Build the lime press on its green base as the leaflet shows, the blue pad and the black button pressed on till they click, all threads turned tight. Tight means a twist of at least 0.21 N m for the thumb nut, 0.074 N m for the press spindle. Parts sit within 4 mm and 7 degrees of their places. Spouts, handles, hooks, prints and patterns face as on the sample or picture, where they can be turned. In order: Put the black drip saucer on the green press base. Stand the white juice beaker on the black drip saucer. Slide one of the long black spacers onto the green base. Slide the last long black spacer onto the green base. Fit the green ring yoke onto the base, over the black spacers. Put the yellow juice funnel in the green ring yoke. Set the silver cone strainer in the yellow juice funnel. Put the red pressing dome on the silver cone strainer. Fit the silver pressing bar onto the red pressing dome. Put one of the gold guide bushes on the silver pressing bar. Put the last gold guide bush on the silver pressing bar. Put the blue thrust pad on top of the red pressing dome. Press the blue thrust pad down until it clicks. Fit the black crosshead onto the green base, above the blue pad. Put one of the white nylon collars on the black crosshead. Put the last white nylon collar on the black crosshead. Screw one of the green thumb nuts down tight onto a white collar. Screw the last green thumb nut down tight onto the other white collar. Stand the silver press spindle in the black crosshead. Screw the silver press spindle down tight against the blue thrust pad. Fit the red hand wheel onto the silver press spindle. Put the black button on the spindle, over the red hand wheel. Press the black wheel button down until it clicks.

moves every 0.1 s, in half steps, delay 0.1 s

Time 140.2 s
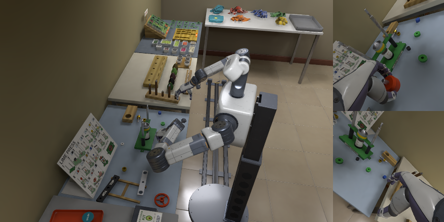C538 R540786654500600505400500505081t515499624i524595625m506595625r490540566l479539559e638710675 L501806562498600493579497439039t515484624i524429625m506430626r490459557l479460552e496747471

L462408560496496500500r500499499l500499499e478446562
L465408556e483444556
L454416559
L444432562504500499500
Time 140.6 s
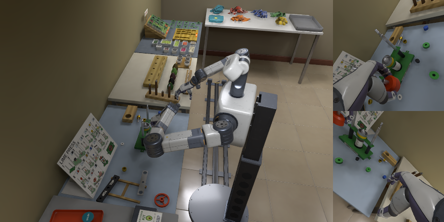C538 R540786654500600505400500505081t515499624i524595625m506595625r490540566l479539559e638710675 L493788575498599488581495441039t515484624i524429625m506430626r490458556l478458551e491736485

L428468562510502499500
L418502556514504500500
L427528539514504500500
L442536525514504500500e504522500
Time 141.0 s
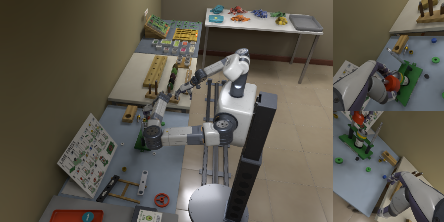C538 R540786654500600505400500505081t515499624i524595625m506595625r490540566l479539559e638710675 L479780588499600494580497440039t515484624i524429625m506430626r490458556l478458551e491733492

L468530512
hold
hold
hold
